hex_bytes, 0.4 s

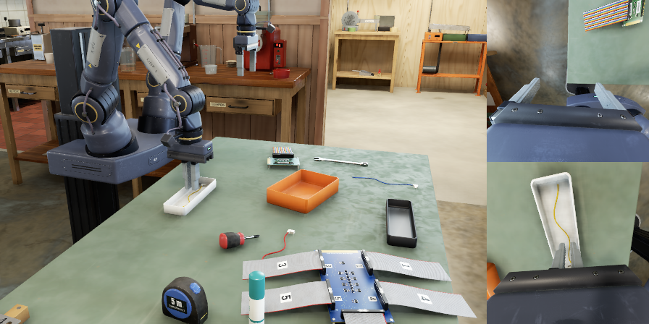R -138 460 1122, 0 100 0, -91 0 41, 10. L 11 239 1651, 0 100 0, -36 0 -93, 110. Base. Camera 496, 0 33 94, 100 0 0

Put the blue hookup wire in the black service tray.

9B696754B801806B17BEB800800800800800800000800800800
